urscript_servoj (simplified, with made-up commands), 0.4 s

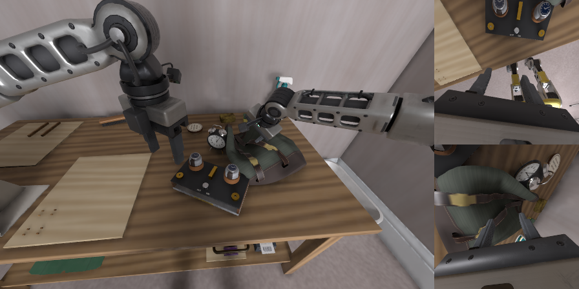R joints 94 20 -104 77 73 -52 -74, 615 -37 967, 51 20 -84, 50 72 48, 53. L joints 100 48 -78 122 -73 103 -124, 345 165 1086, 0 0 -100, -35 -94 0, 62. Torso joints 429. Base. Head 10 40. Camera 124 15 1311, 75 13 -64, 17 -99 0
right: servoj([1.6447, 0.3421, -1.8237, 1.3523, 1.2790, -0.9125, -1.2907])
right: rq_move(133)
left: servoj([1.7464, 0.8434, -1.3547, 2.1223, -1.2821, 1.7989, -2.1697])
left: rq_move(110)
set_torso([0.429])
set_base([0.000, 0.000, 0.0000])
set_head([0.1732, 0.6998])

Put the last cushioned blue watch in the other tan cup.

right: servoj([1.6539, 0.3528, -1.8925, 1.3366, 1.2117, -0.7810, -1.7719])
right: rq_move(140)
left: servoj([1.7422, 0.8454, -1.3575, 2.1257, -1.2871, 1.7948, -2.1695])
set_torso([0.430])
